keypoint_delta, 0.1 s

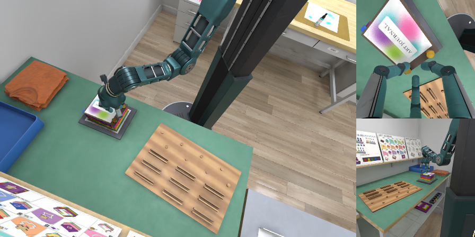R -160 734 380, 0 100 -1, 100 0 -1, 29, tips 0 -23 152, 19 11 152, -20 11 152. Base. Camera 863, 14 89 44, 99 -15 0

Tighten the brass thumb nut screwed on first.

R494504482501500493500500507t500500500i500500500m501500500 B500500500
